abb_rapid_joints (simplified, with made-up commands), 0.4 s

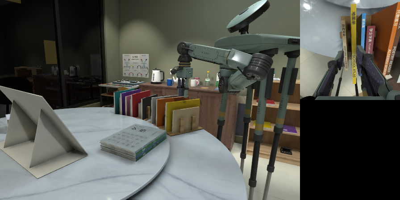R joints -66 107 62 125 59 101 -68, 560 -10 193, -1 0 -100, 4 -100 0, 29. Torso joints 599. Base. Camera 1166 871 379, -40 -89 -21, -91 41 1
MoveAbsJ [-66.2,107.2,62.2,124.8,59.3,101.4,-68.4], v10, fine, tool0;
g_MoveTo 29.0;
Set_torso [598.8];
Set_base [0.0,0.0,0.0];

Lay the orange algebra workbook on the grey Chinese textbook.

Set_base [-0.6,-55.7,1.0];
